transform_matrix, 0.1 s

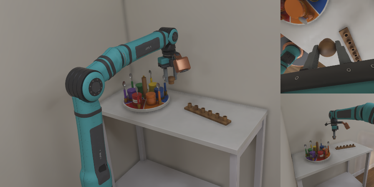R 484 -402 1045, -1 -1 -100, 32 -95 0, 39. Base. Camera -1040 -204 1690, 91 -2 -42, -7 -99 -11
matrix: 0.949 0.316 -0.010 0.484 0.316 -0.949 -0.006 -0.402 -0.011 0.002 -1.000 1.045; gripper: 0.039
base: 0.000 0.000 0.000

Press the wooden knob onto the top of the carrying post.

matrix: 0.948 0.318 -0.003 0.531 0.318 -0.948 0.001 -0.358 -0.003 -0.002 -1.000 1.060; gripper: 0.029
